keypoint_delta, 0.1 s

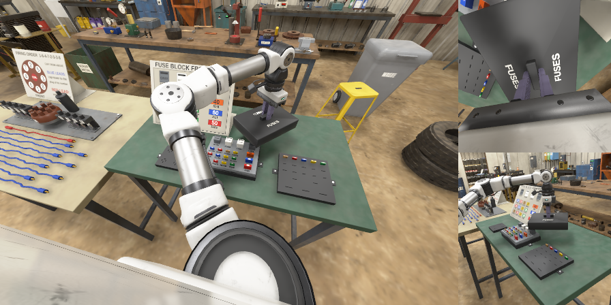R 158 395 533, 0 100 1, -53 -1 85, 17. Base. Camera 541, 0 77 64, 100 0 0

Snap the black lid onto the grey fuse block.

R472500476488500513512500487 B500500500
